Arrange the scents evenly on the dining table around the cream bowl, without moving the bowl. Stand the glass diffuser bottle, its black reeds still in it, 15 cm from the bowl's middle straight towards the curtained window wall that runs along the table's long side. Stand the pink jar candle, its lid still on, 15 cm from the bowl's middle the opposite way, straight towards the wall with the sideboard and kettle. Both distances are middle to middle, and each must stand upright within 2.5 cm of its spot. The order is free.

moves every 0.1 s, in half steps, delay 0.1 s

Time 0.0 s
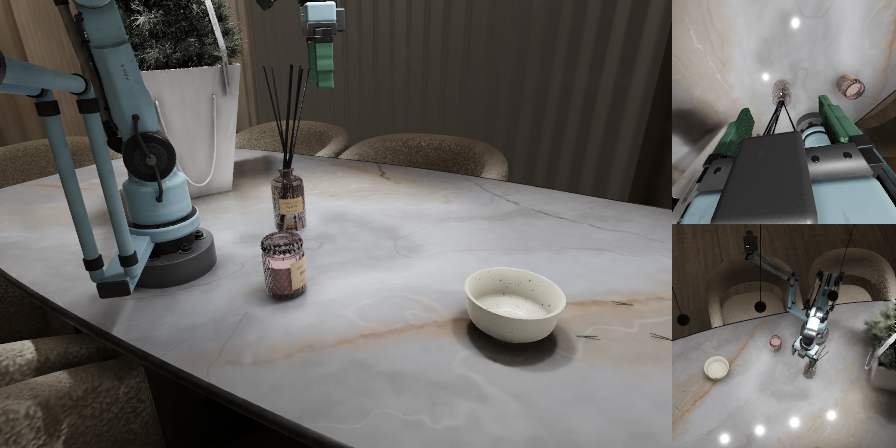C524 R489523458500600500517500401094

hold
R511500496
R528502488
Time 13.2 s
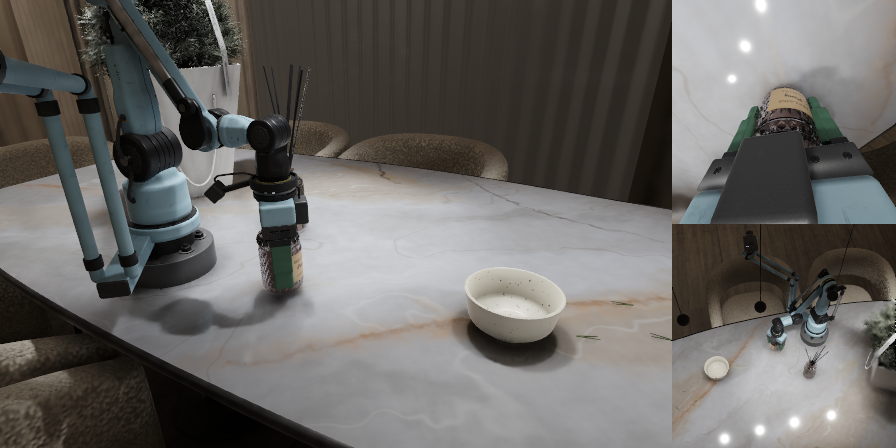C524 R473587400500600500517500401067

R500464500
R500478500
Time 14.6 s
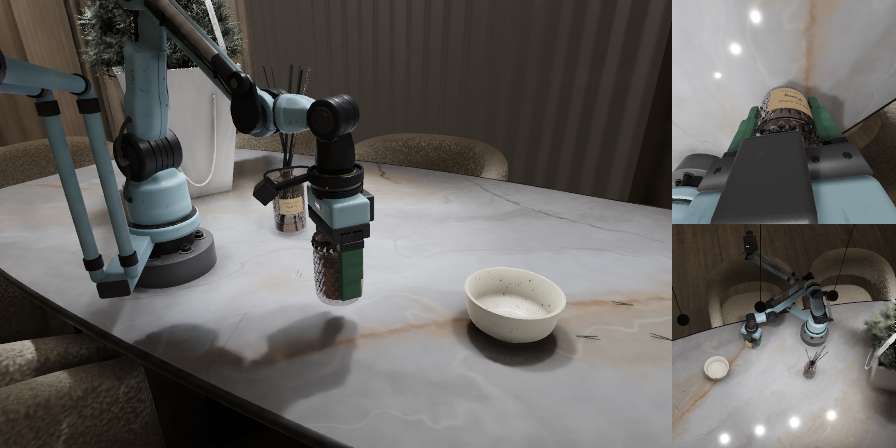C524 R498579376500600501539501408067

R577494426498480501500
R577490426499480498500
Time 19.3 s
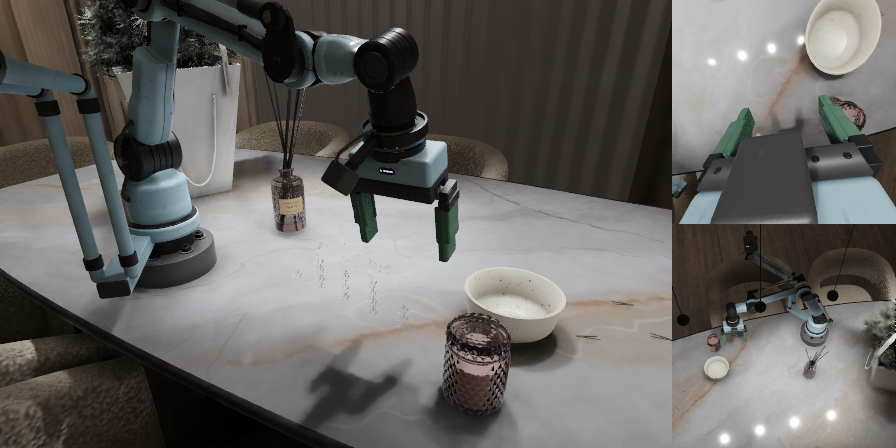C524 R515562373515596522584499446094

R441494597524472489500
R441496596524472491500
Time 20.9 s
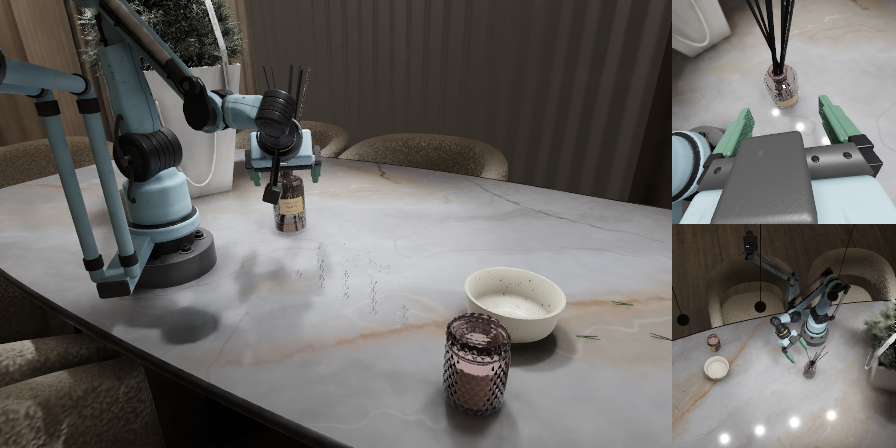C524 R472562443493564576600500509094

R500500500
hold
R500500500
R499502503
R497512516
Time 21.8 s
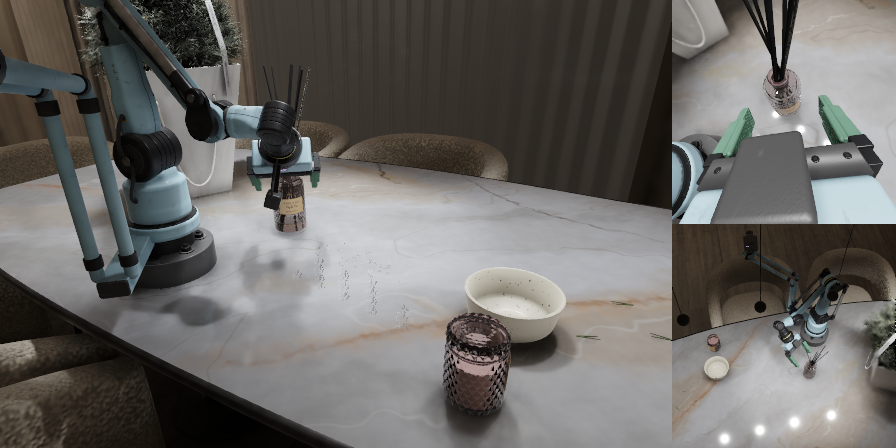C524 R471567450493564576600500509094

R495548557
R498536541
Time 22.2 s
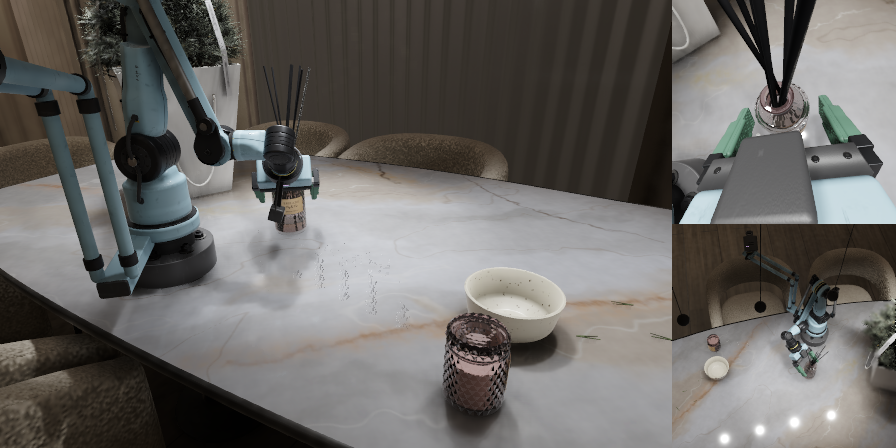C524 R470577461493564576600500509094

hold
hold
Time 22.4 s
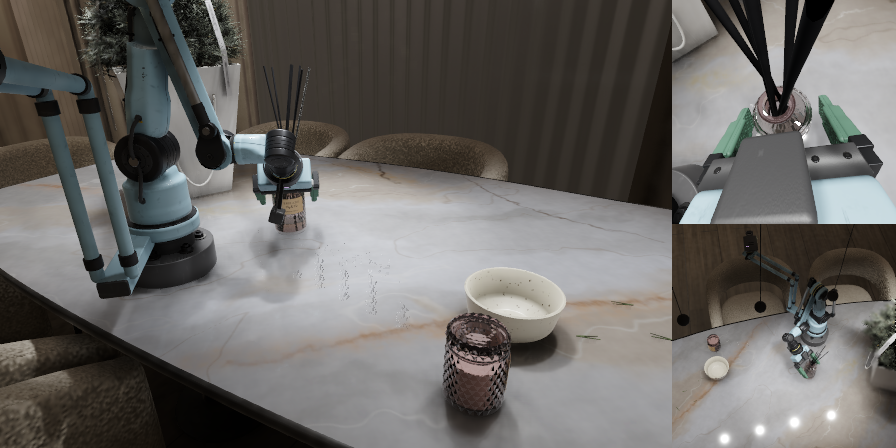C524 R470579463493564576600500509094

R500500500500500500460
R500500500500500500460
R500500500500500500460
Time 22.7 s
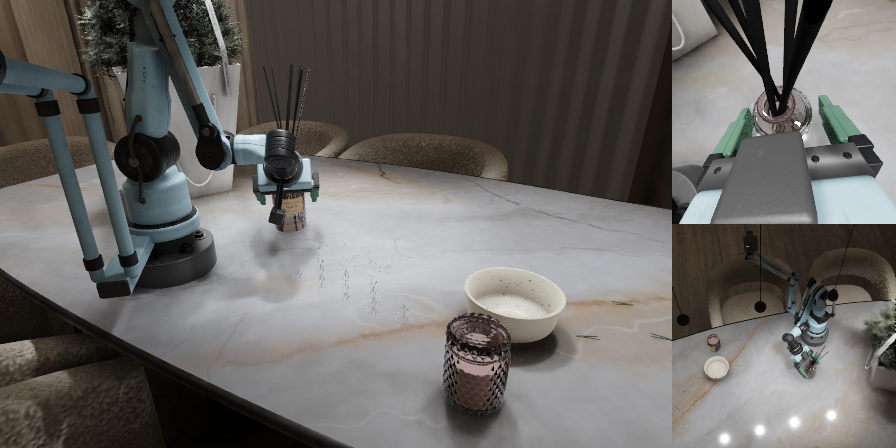C524 R470579463493564576600500509094

hold
R500500500500500500469
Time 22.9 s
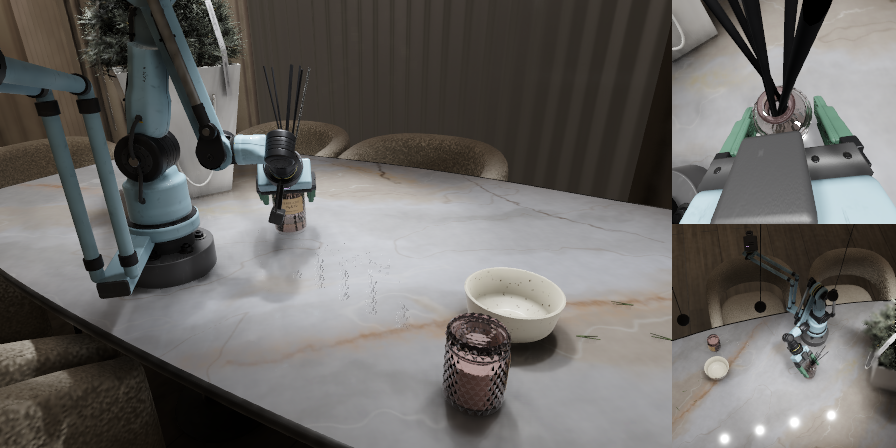C524 R470579463493564576600500509074

hold
R500498500
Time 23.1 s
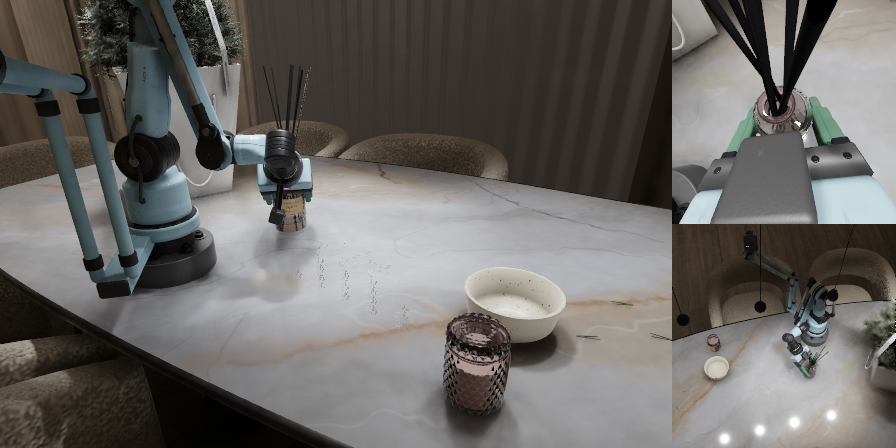C524 R470579463493564576600500509069

R500490500
R500478500
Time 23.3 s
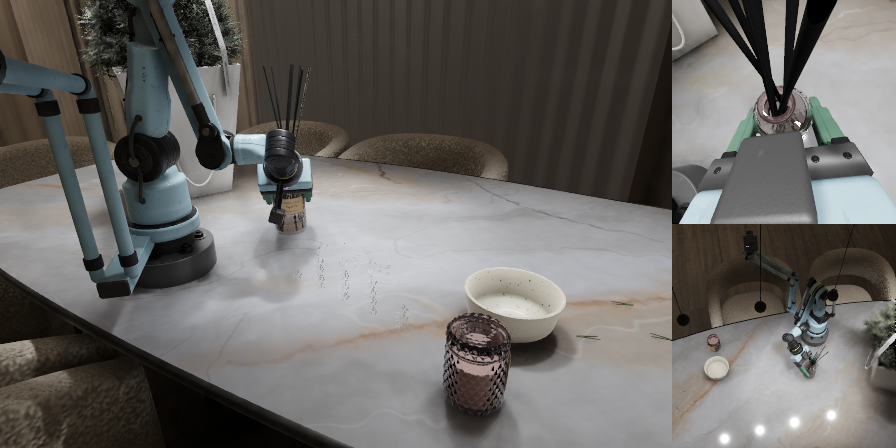C524 R470578463493564576600500509069

R500468500
R500460500
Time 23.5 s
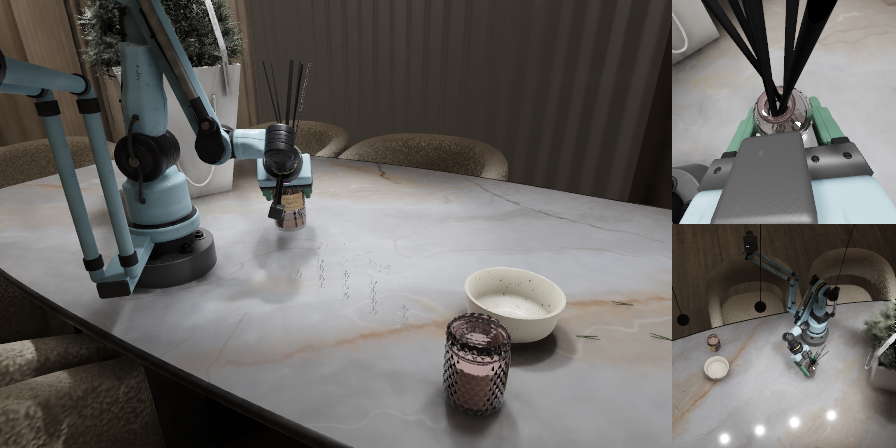C524 R470576463493564576600500509069

R500462500
R500472500
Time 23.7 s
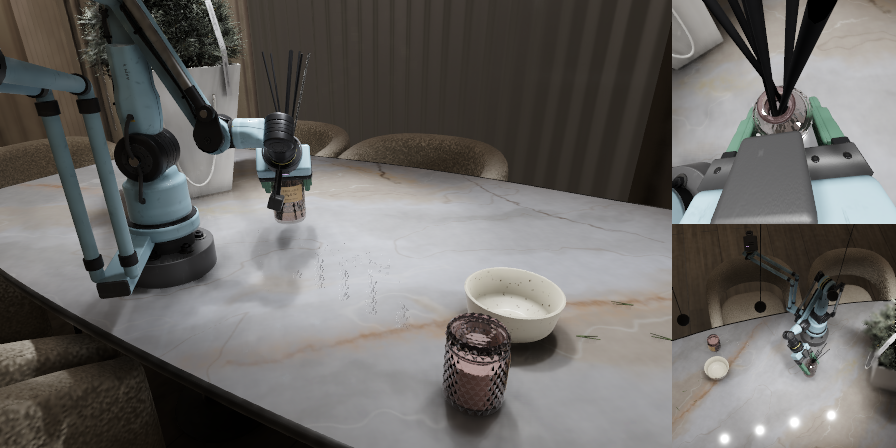C524 R470571463493565576600500509069

R500484500
hold
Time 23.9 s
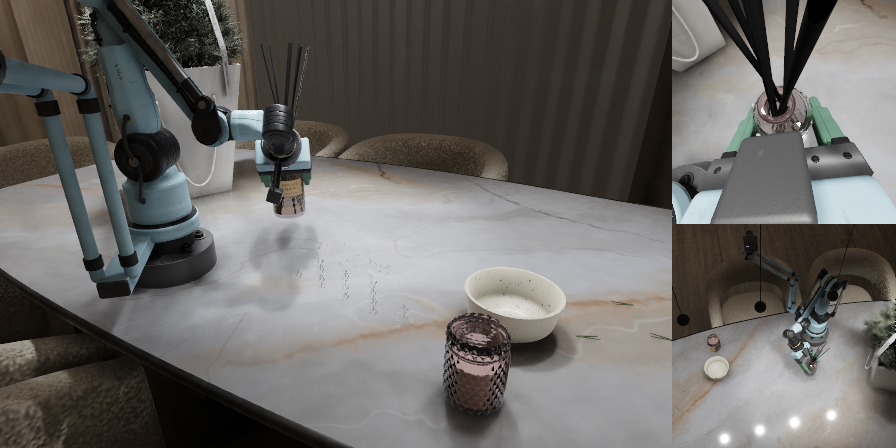C524 R470569463493564576600500509069

hold
hold
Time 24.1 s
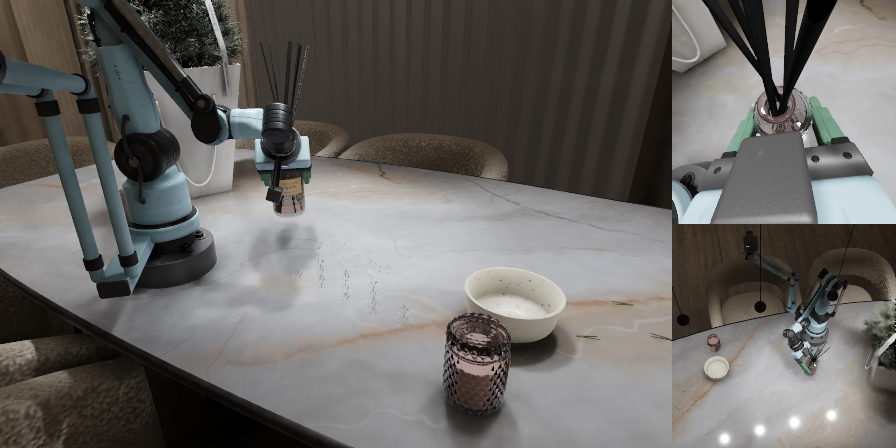C524 R470569463493564576600500509069

R520498491500508500500
R543496478500516500500
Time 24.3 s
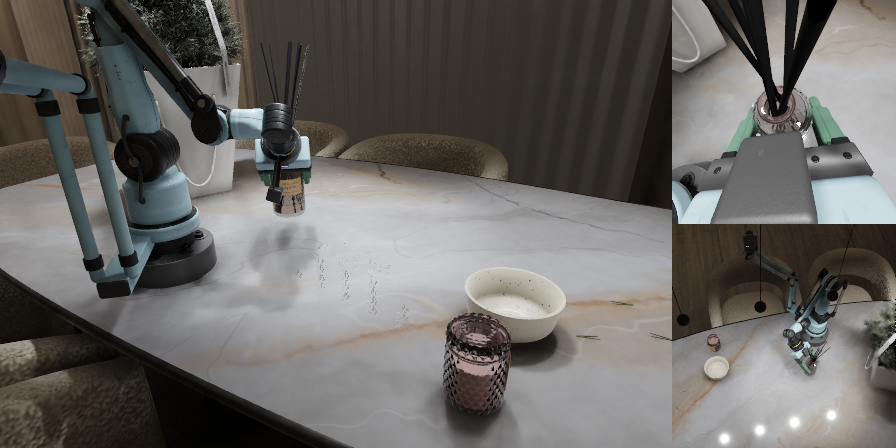C524 R470569463494564576600500508069

R568494465500524500500
R584492457500530500500
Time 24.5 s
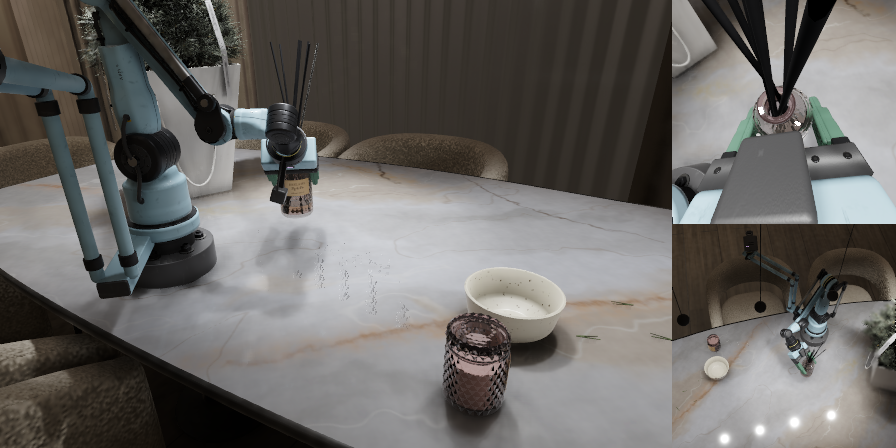C524 R476568460499564577600500501069

R596492453500534500500
R601492449500536500500
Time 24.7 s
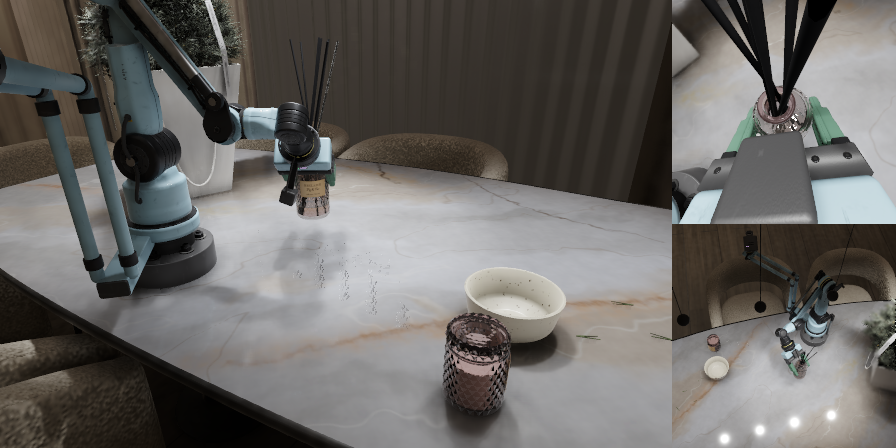C524 R486567455508564576599500489069

R602492447500538500500
R600492447499538498500
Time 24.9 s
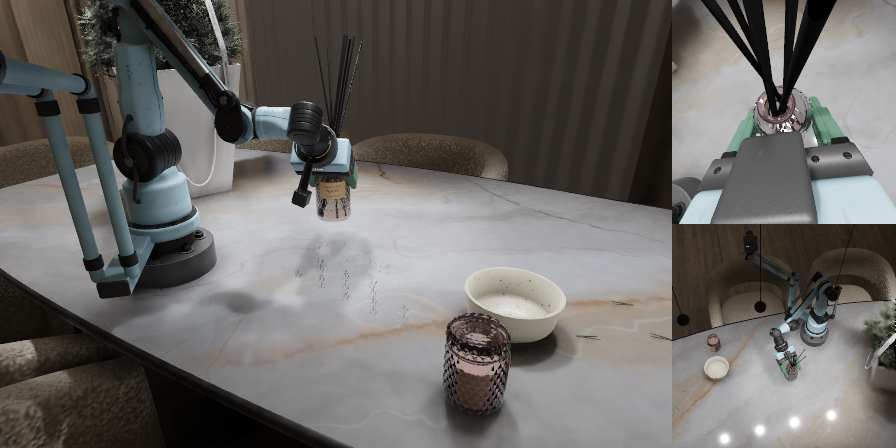C524 R497567449519564574597501475069

R600492447499538498500
R600490447500538500500
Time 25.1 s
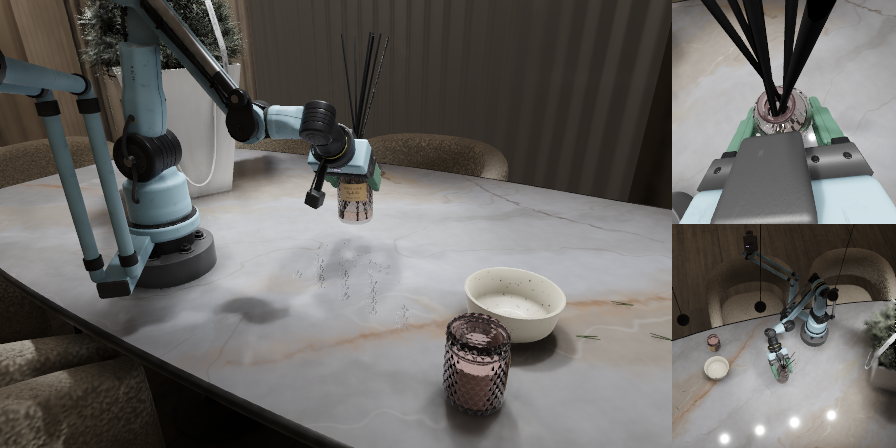C524 R507566444529564571593500462069

R602490447500538500500
R599492445500538500500
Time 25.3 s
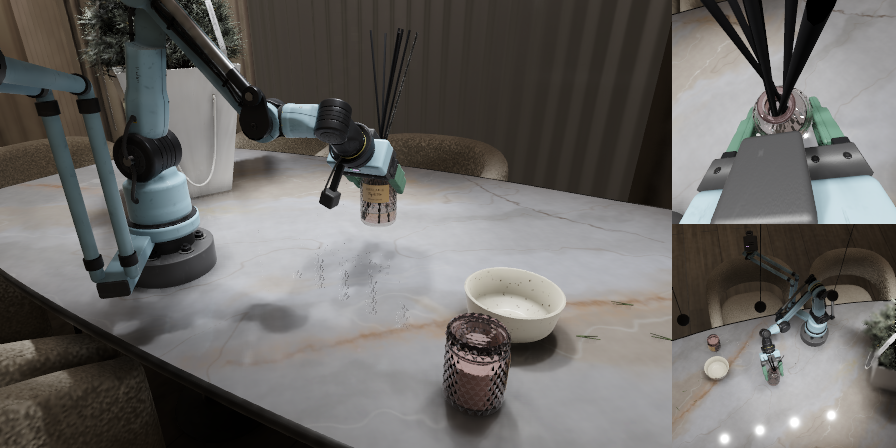C524 R518565438538564566586500450069

R599492443500538500500
R599490445500538500500
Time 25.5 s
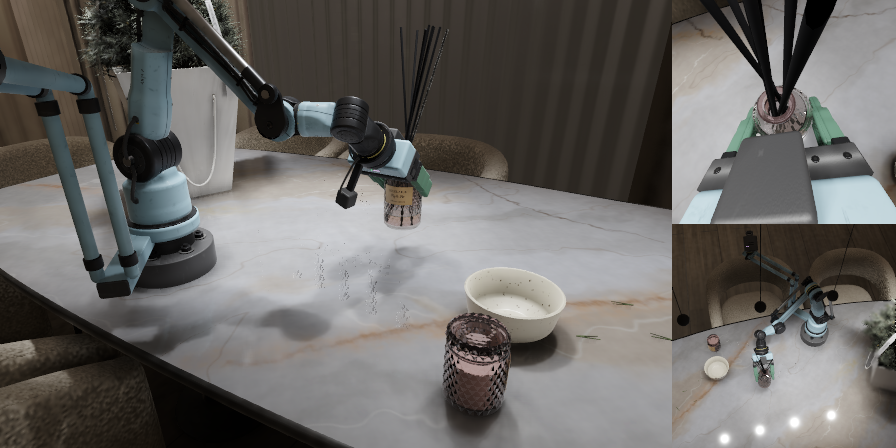C524 R529564432547564560578501438069

R599490445499538498500
R599490445499538498500
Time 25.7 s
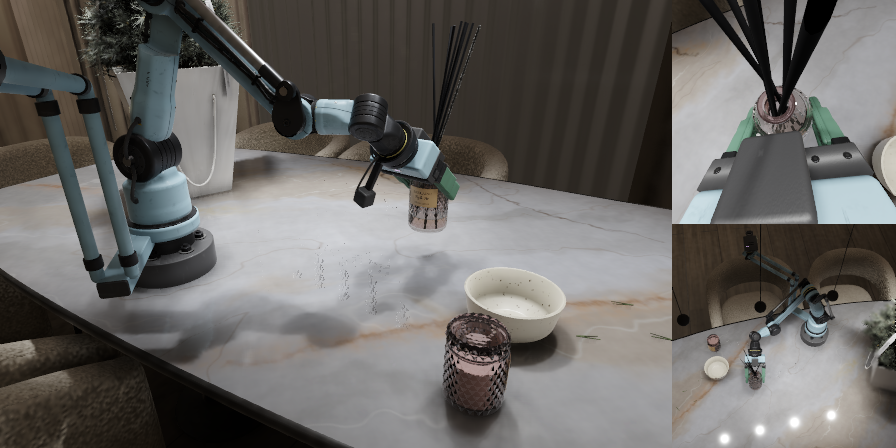C524 R540563426555564553569501428069

R599492443500536500500
R597494444500536500500
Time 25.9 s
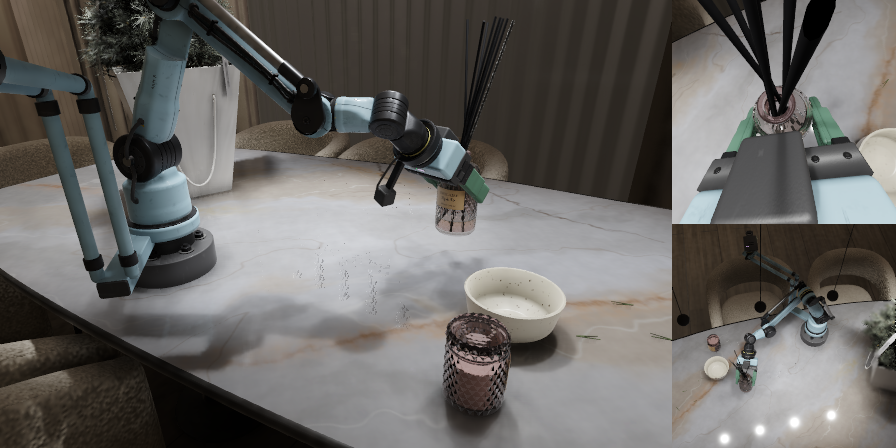C524 R551562420562564545558500419069

R597498444499538498500
R595504445499538498500
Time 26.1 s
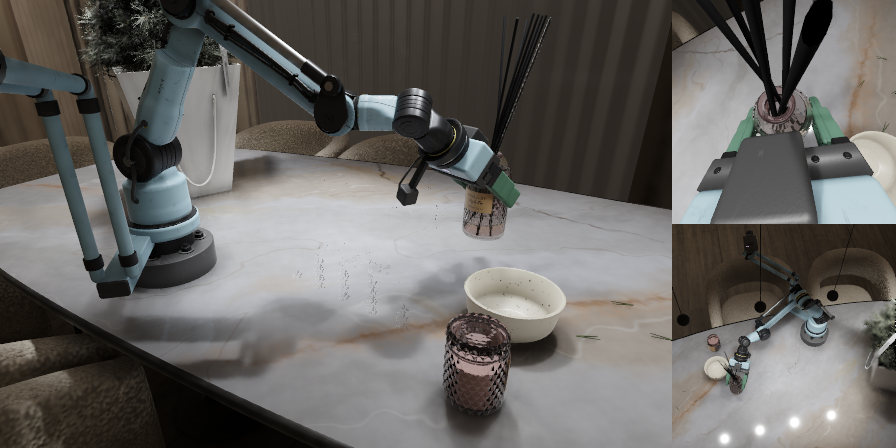C524 R561562413567565536547501412069

R582526451500532500500
R566548464500526500500
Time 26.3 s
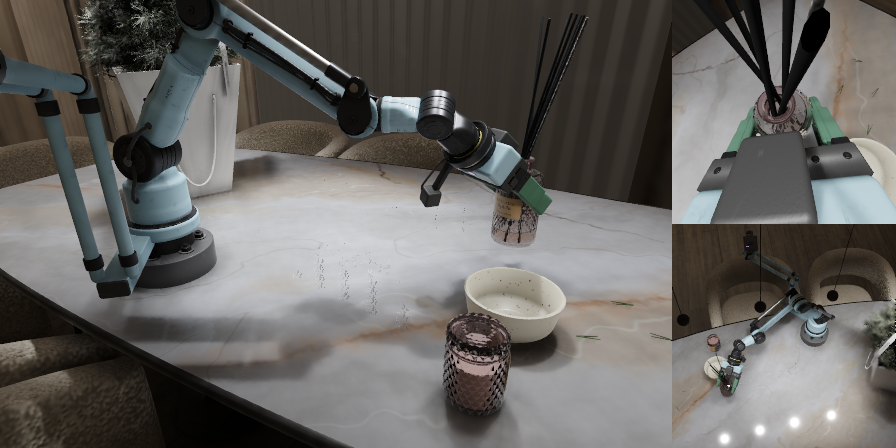C524 R571563407572565527535500406069

R539558480499516498500
R514556493
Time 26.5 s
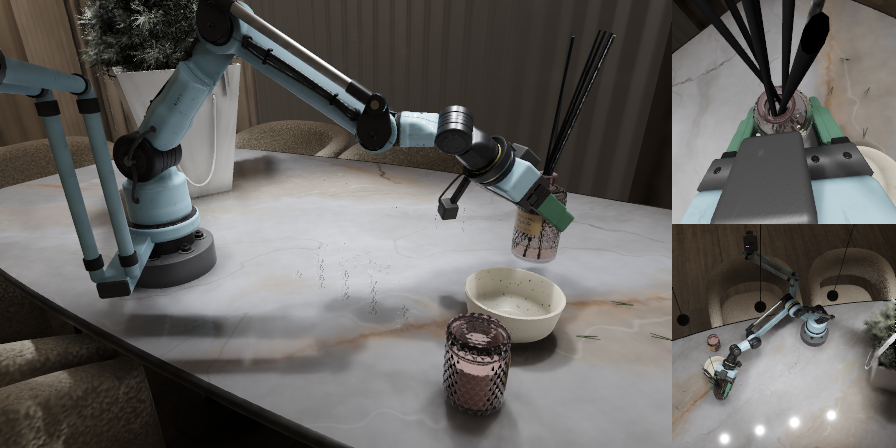C524 R577570404574564521527500404069

R502546499
R499534503
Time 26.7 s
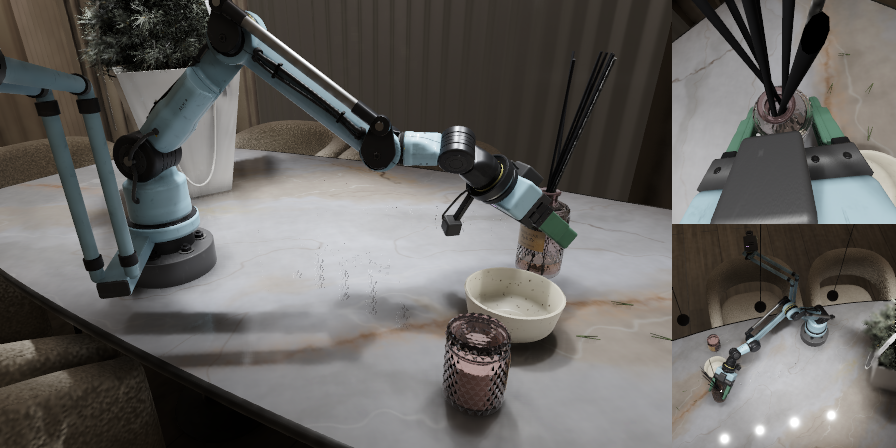C524 R578576403574564520526500403069

R499516503
R500504500
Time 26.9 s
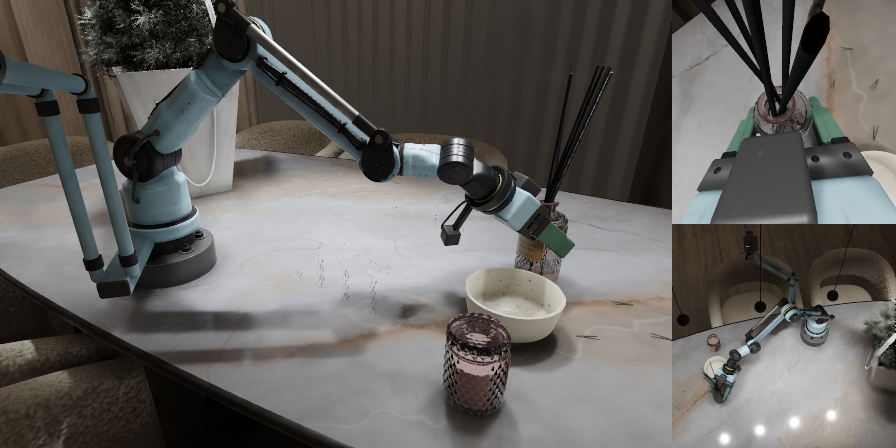C524 R578578404574564520526500403069

hold
hold
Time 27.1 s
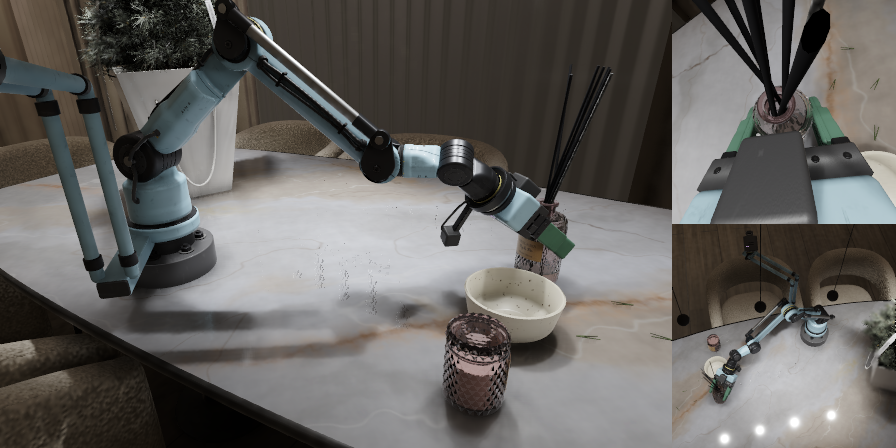C524 R578579404574564520526500403069

R500498500500500500500
hold
